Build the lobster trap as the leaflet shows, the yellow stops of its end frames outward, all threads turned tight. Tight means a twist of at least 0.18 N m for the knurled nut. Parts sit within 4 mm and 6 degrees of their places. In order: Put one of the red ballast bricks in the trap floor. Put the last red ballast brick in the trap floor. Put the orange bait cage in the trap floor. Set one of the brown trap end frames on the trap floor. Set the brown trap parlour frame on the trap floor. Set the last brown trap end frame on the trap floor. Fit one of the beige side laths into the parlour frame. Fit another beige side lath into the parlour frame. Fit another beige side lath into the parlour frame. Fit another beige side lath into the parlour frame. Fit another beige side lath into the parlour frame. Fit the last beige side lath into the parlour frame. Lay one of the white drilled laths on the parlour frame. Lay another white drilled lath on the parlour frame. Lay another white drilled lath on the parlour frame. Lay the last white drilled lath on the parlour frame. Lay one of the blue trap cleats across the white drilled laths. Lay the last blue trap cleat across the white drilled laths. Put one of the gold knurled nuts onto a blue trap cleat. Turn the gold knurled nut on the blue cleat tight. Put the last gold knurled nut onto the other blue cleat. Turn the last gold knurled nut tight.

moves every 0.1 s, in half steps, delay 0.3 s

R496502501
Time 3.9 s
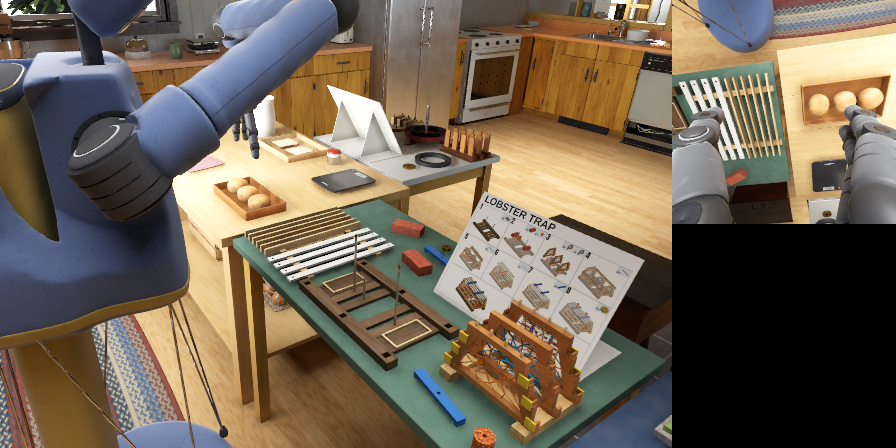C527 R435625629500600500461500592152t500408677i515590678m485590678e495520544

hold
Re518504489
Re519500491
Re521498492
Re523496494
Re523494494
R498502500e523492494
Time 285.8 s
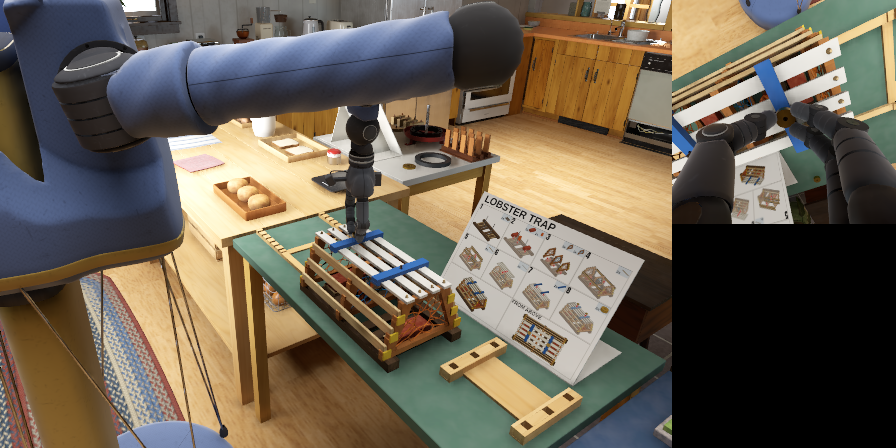C527 R517650533499600503489497599016t500479676i515517677m485518677e546525437

R497500505502584500500t500508497i500496498m500495498
R497498505500548500500t500502500i500499500m500499500
R496498503500516500500t500499500i500501500m500501500
Rt500498500i500503500m500502500
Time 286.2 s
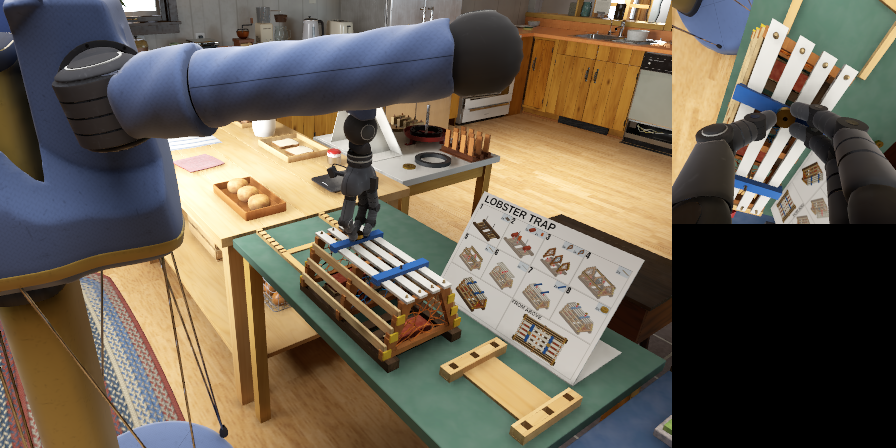C527 R516650533501600502562498579016t500479676i515517677m485518677e546527437

Rt500497500i500504500m500503500
Rt500497500m500503500
hold
Ri500503501m500503500
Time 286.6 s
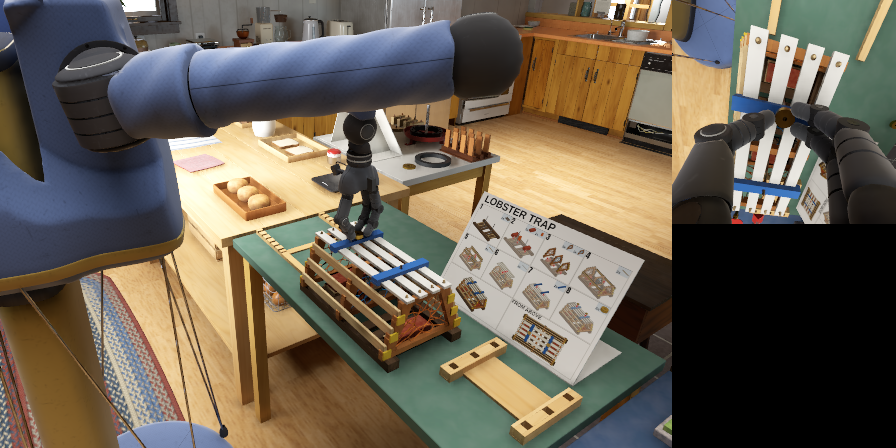C527 R516649533501600502572497569021t500476677i515519677m485520677e546528437

Ri500503501
Ri500503501
Rt500499500m500502500
Ri500502500
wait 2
R498498502500460498500e498500478
R498498500500420498500
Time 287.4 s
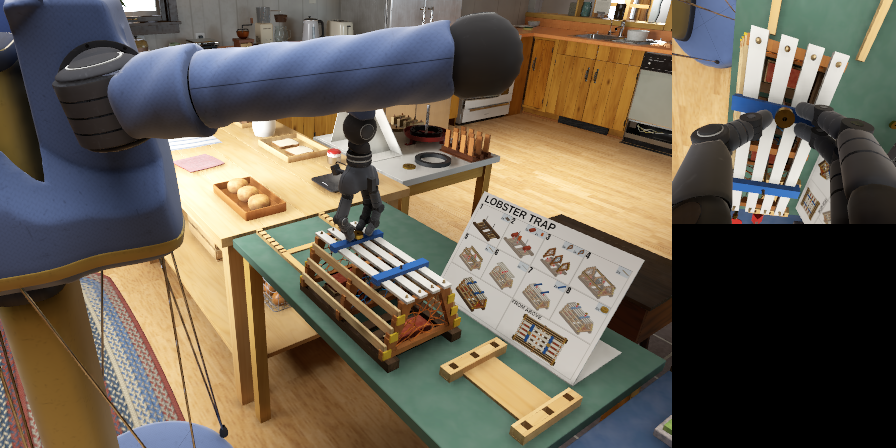C527 R516649533501600502572497570030t500473677i515525678m485525678e546528437

R498498500500404498500
R498500500500404500500e496500478
R498500502500404500500
R498500502500406500500
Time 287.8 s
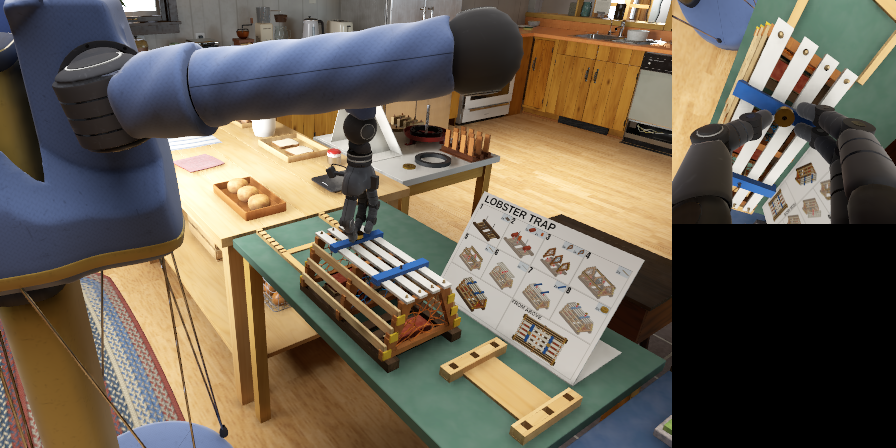C527 R517649533501600503542497591030t500473677i515526678m485526678e546526437

R498500502500406498500e497498484
R498498502500404498500
R499498504500402500500
R498500502498402500500e498496490
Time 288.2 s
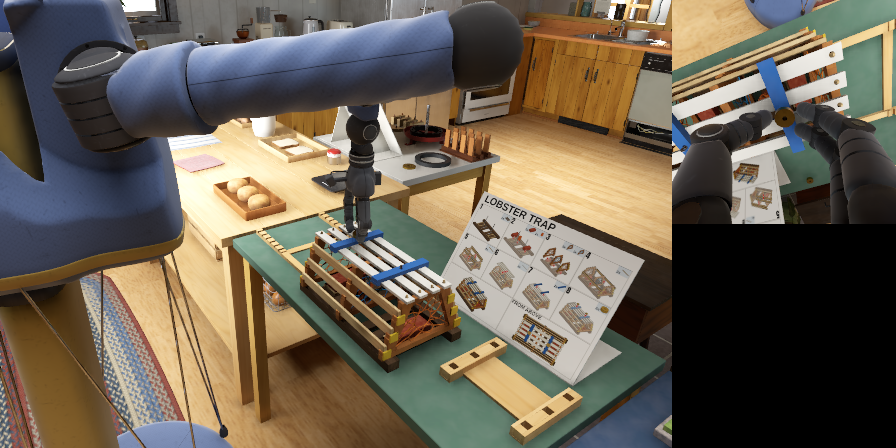C527 R517649533499600503473497596030t500473677i515526678m485526678e546524436

R498500502498402498500
R497498505500402498500e497490496
R497500505500402500500
R496500503500402500500e497492496
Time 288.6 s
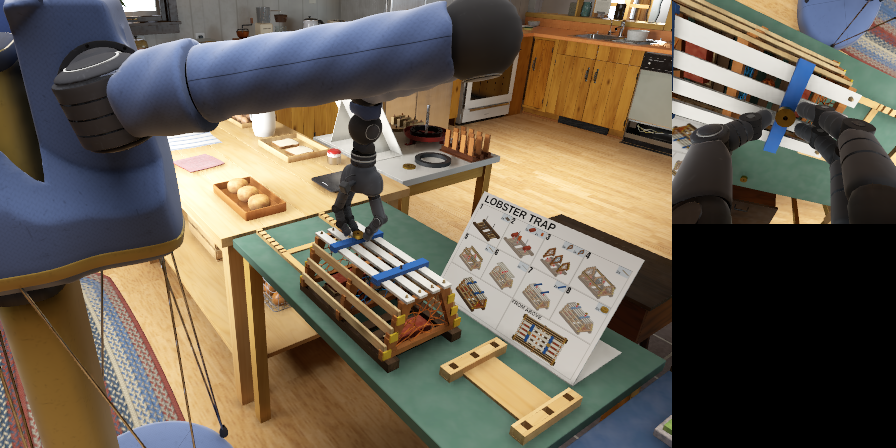C527 R517649533498600502416497555030t500473677i515526678m485526678e545521438

R496500503500402500500
R497498505500402500500
R495500505498402500500e498490502
R494500503500402498500
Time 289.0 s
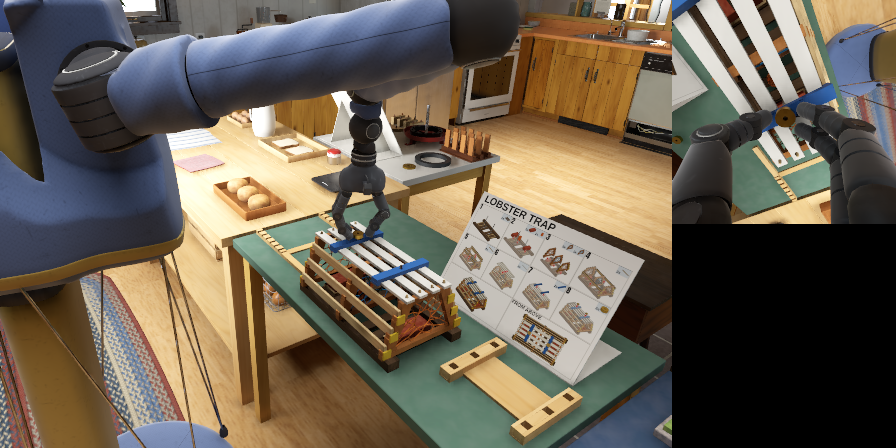C527 R517649533497600500401497486030t500473677i515526678m485526678e545517441

R494498503500402498500e498490498
R496498503500400500500
R494498503500398500500e496488499
R494500501500398500500
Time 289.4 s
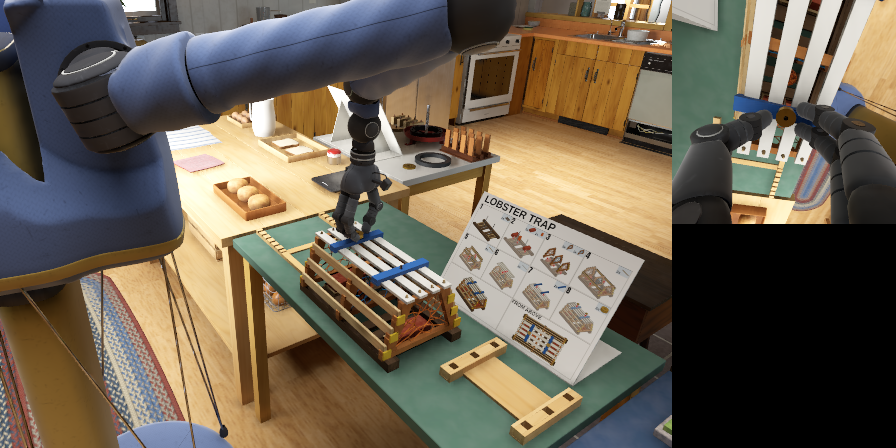C527 R517650534498600498435498424030t500473677i515526678m485526678e544513445

R494500501500400498500
R496500503500402498500e497490494
R496500501500402500500
R496498501498402500500
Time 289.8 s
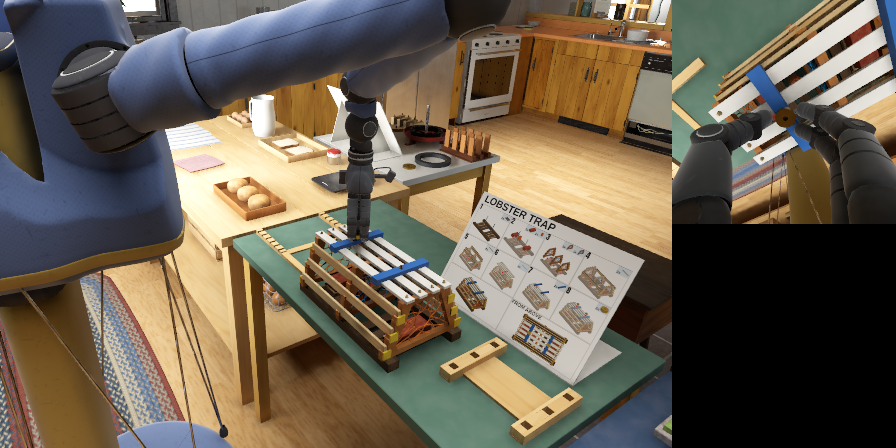C527 R517649534500600498495498400030t500473677i515526678m485526678e543508449

R494498501500402500500e496492489
R496500501500402500500
R496500499500402500500t500505500i500495500m500496500
R496500499500402500500t500511500i500489500m500489500e498496480
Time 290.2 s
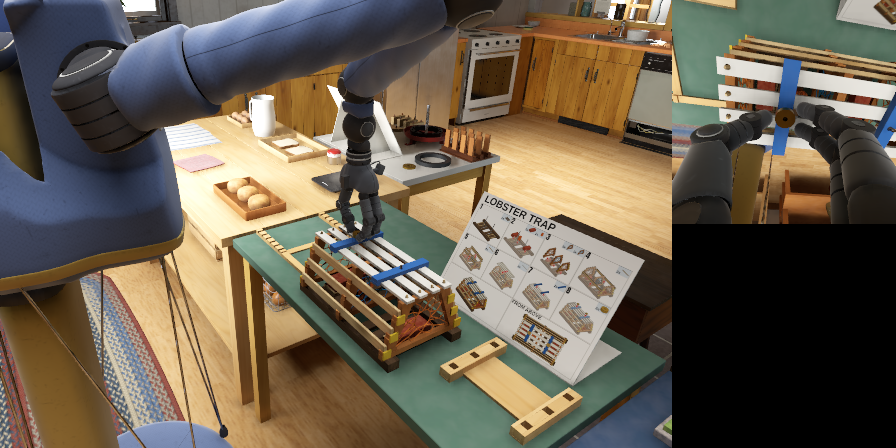C527 R516649534502600498569497428030t500473677i515526678m485526678e541505451

R496498499500404498500t500507498i500495499m500496499
R496498501500430498500t500500499i500497500m500498500
Rt500506498i500497499m500497499
R498502502500522500500t500516495i500489497m500489497
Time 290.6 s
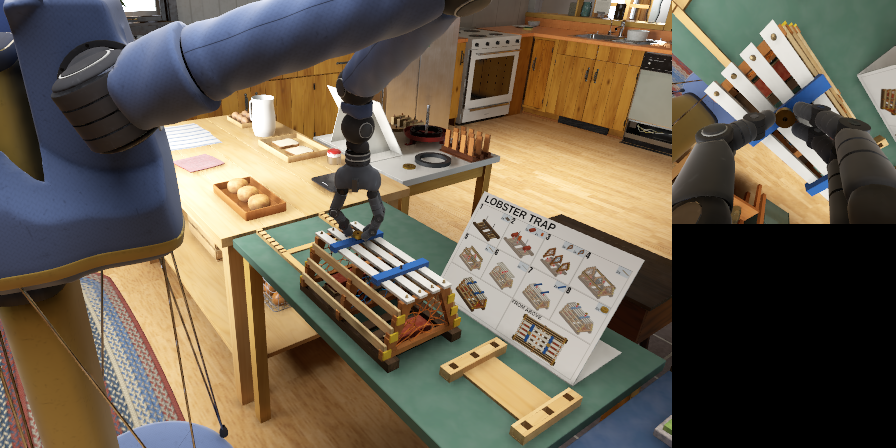C527 R516650533503600500600497491019t500478677i515519678m485520678e540501451

R499502504500566502500t500524491i500483494m500483494e509524480
R499500504500590500500t500526489i500482493m500481493
R499502504500598500500t500525489m500482493
R499504504500600500500t500523489i500486494e512532478
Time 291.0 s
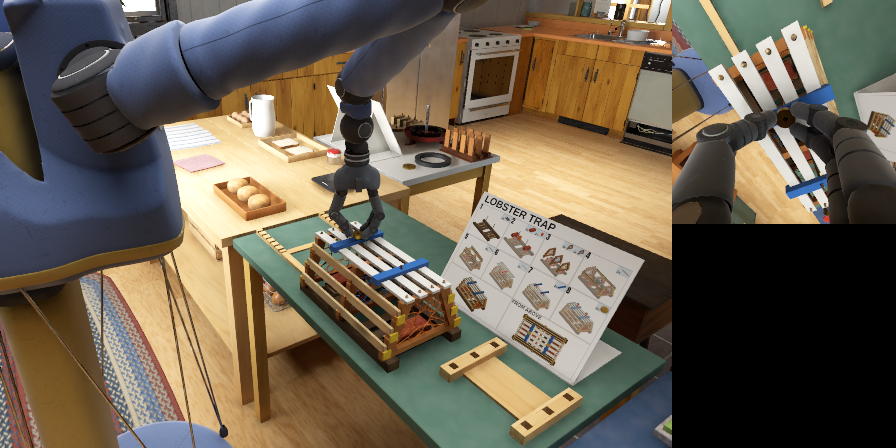C527 R516649533503600501600497500016t500480676i515517678m485519677e539499451

R498508500500602500500t500512495i500489495m500486495
R498508500500602500500t500512494
R498508500500602500500t500512495m500487495e512536478
R496508501500602500500t500511495i500490495e510532478
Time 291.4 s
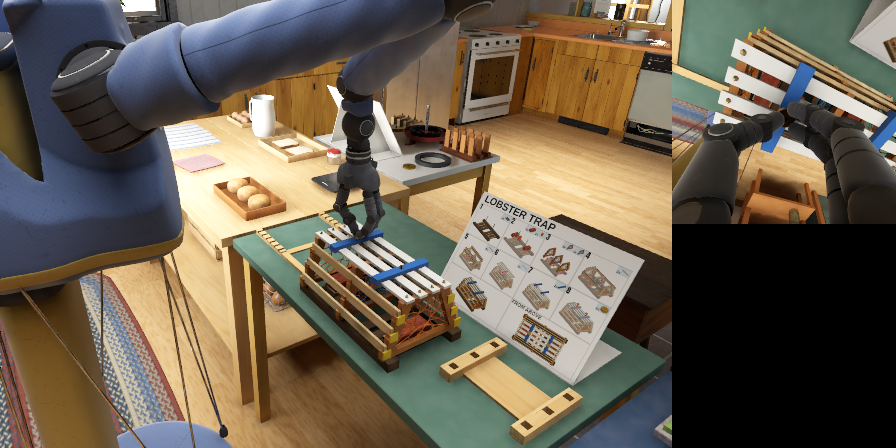C527 R516649534502600499576498435003t500489673i515513677m485517677e540502451

R496508503500602500500m500488495e510534478
R496508503500602500500t500510496i500490496e511538472
R496508503500602500500e511540472
R496508503500602500500e511540470
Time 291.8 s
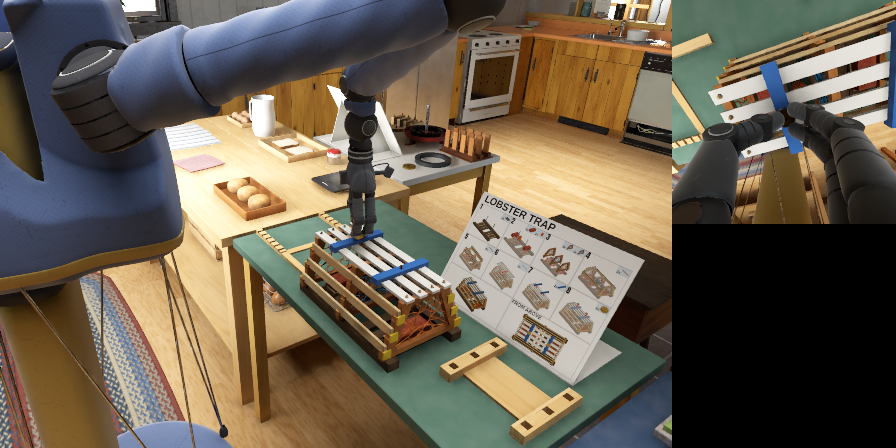C527 R517649534501600498513498401004t500489673i515513676m485517677e542506449

R496508503500602502500t500509496i500490496e510542466
R494508503500600502500e509540468
R494508503500600500500i500491496m500489496e509538468
R494508503500602500500e508538466
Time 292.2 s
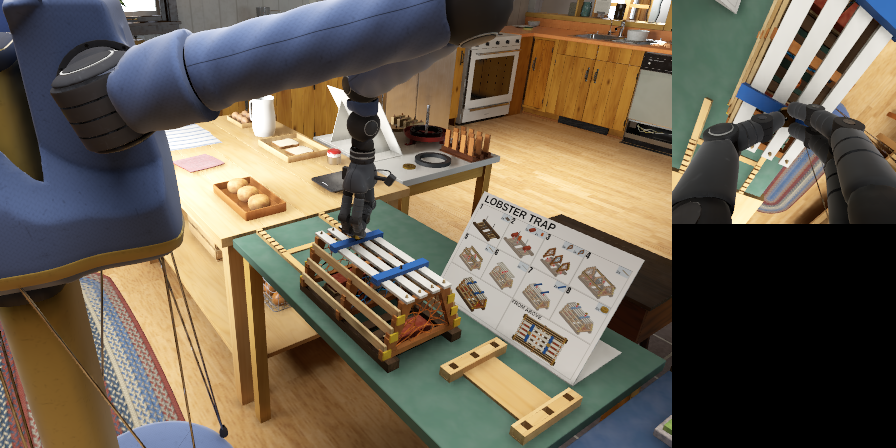C527 R517649533499600498443498418004t500489673i515514677m485517677e543510446

R494508503500602502500e507538462
R494508503502602502500e506540462
R495508505502602500500e506536464
R495508505502602502500t500508496e504538467
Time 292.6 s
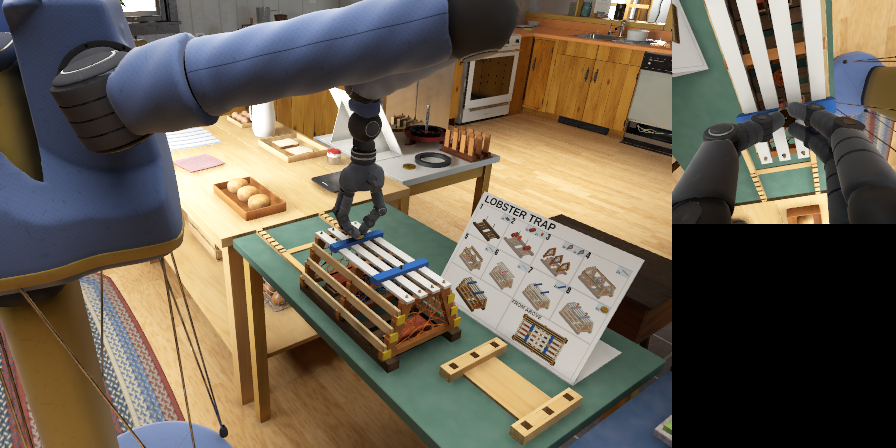C527 R517649533498600499403498476004t500489673i515514677m485517677e544515443

R497508505500600502500e506538464
R497508505500598502500t500509496e505538469
R497508507502598500500i500491496m500488496e504534467
R497508507502600500500t500510496i500490496e504532467
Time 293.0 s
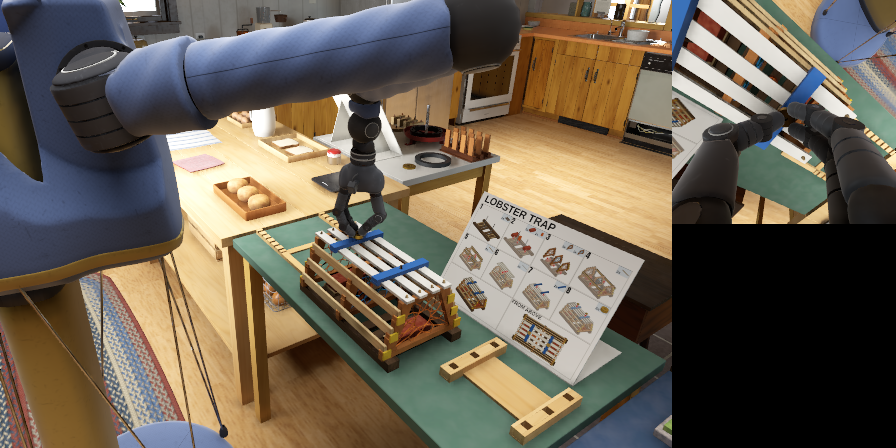C527 R517649532498600501412498547004t500489673i515513676m485517677e545519439

R497508505502600500500e503534473
R499508504502598500500m500488495e503532473
R499508504502598500500i500491496e503530473
R499508504502600500500e503530473
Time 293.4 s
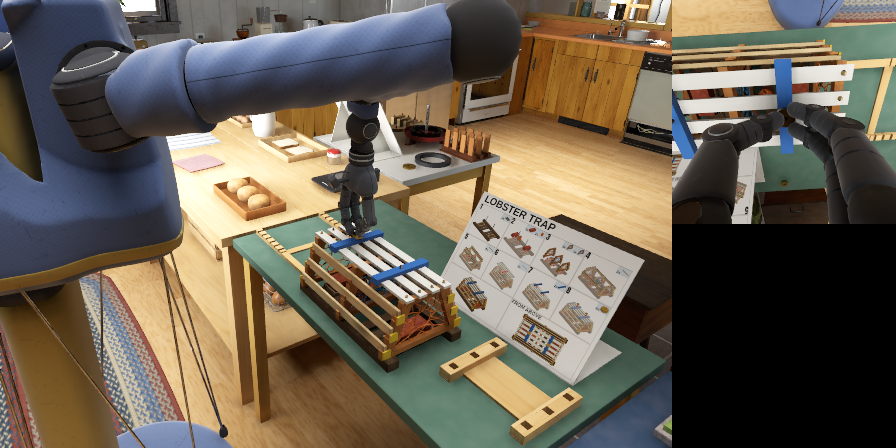C527 R516649533499600502463498593004t500489673i515513677m485516677e545522438

R499508504502600500500e502532479
R498508502502584500500e502528477
R500508502502550500500
hold
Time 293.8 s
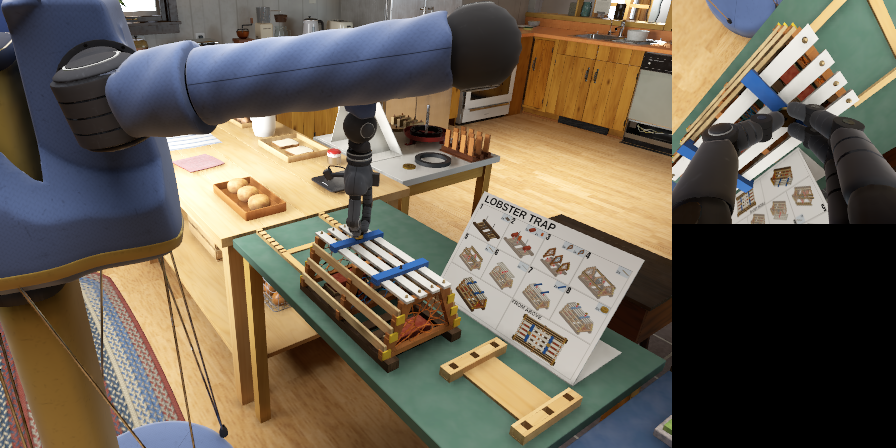C527 R516649533501600502531497595003t500489673i515513677m485516677e546525438

hold
Rt500509496m500489496
Rt500505497i500496497m500493497
Rt500493501i500506500m500502499
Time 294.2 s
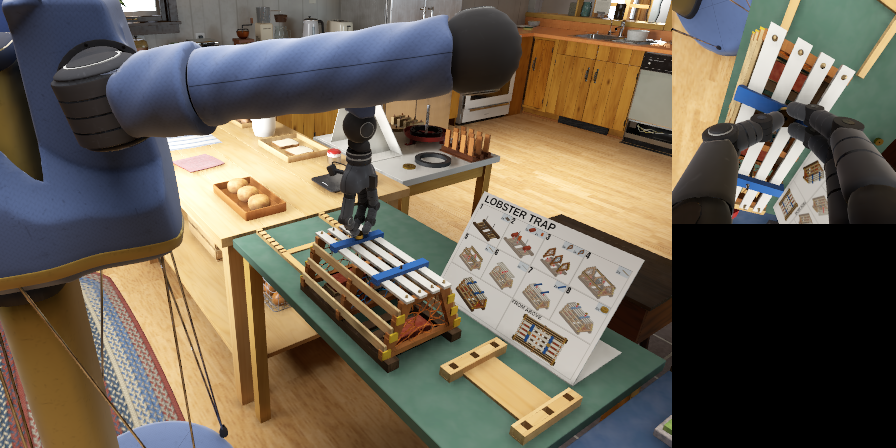C527 R516648533501600502557497582003t500489673i515513676m485516677e546526438

R498506500t500484503i500514501m500511501
Rt500481504i500516502m500513502
Rt500480505i500511502
Rt500485504
Rt500497501i500501500m500501500
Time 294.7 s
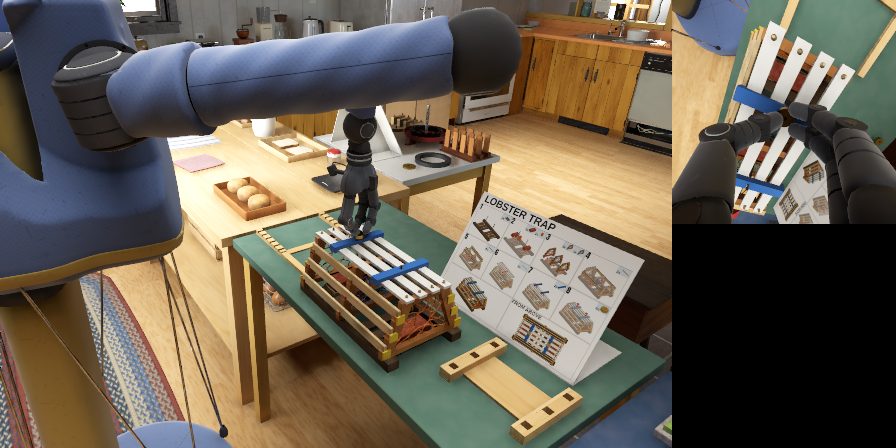C527 R516649533501600503557497582006t500487672i515515676m485517676e546527437

Rt500502500
Rt500504499
hold
R496498503
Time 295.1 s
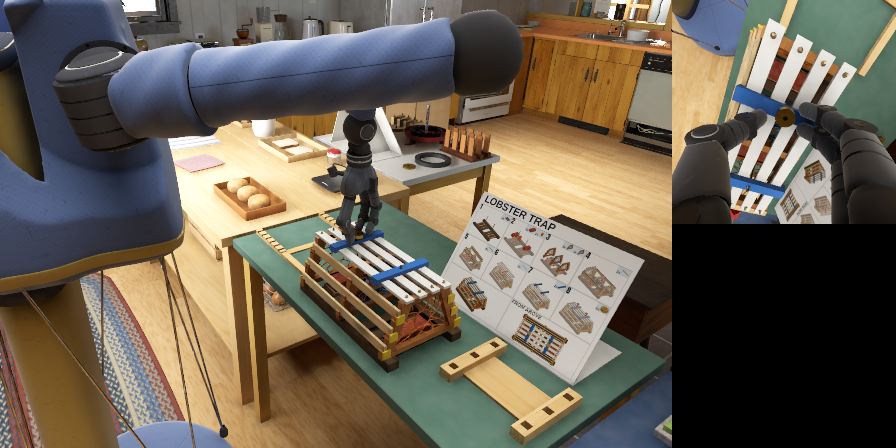C527 R517649533502600503558497581040t500466677i515529678m485528678e546527437

R496496503
hold
hold
hold
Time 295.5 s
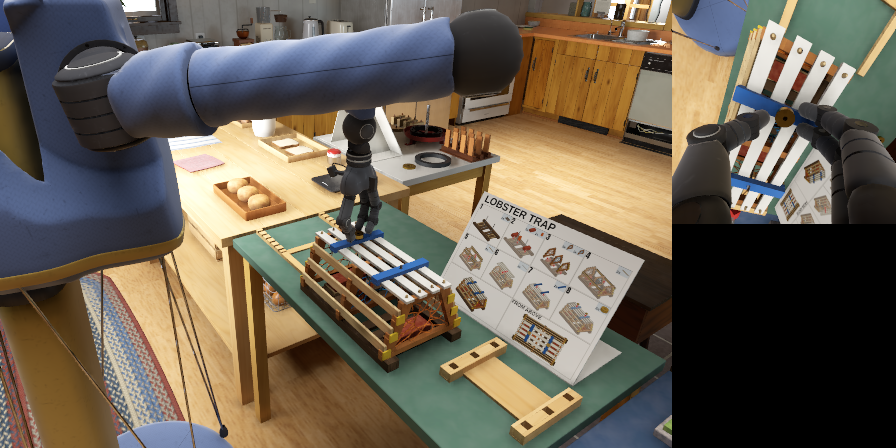C527 R516649533502600503558497581036t500469677i515528678m485528678e546527437

R498474500t500499500i500502500m500502500e492478479
R503452504500498500500e485440482
R524444518500484500500e485440484
R546454532500466500500t500499500e490468490
R560472542500448500500e497490494
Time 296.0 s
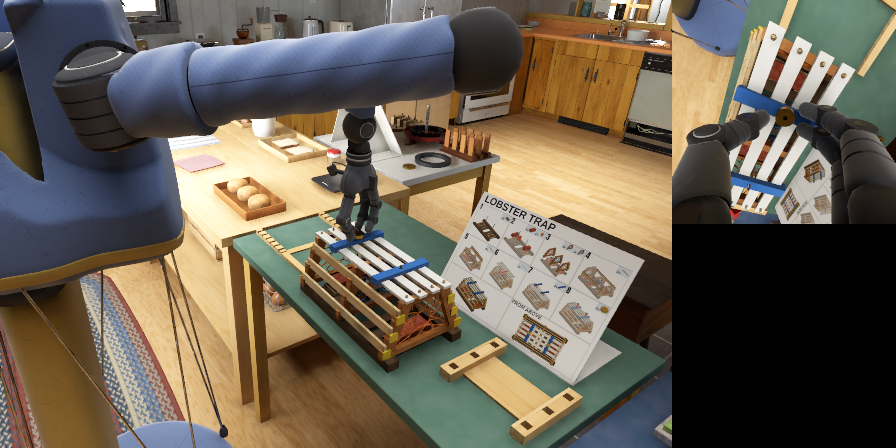C527 R516647533502600503558497581037t500469677i515529678m485529678e546524437

R564488541500438500500e499496504
R566494541500432498500e501502508
R564494541500432498500e502502512
R562496542500432498500e502500520
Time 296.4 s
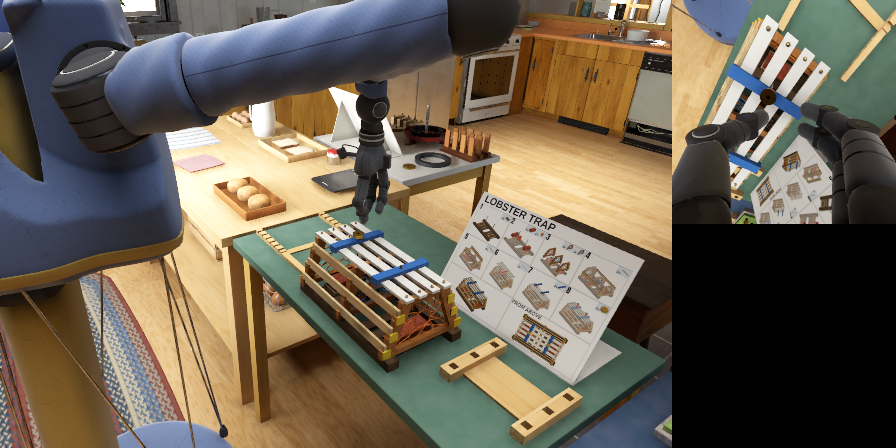C527 R523638537501600503544497590039t500468677i515530678m485530678e543513439

R562494542500430498500e502504524
R564496541500430498500e506518523
R564498541500432500500e505514528
R564498541500432500500e500502536
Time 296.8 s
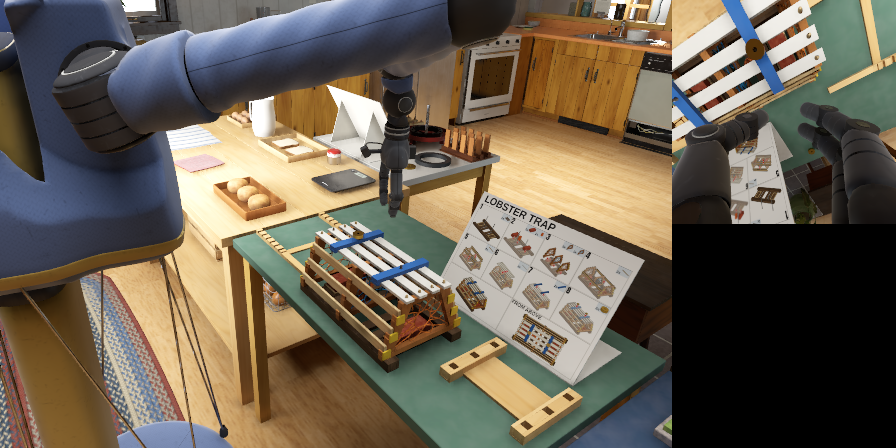C527 R538637546499600503496497600040t500468677i515530678m485530678e543510445

R562494542502430498500e498496545
R562494542502430498500e496496547
R562494542502432498500e496498556
R564496541500432498500e493498562
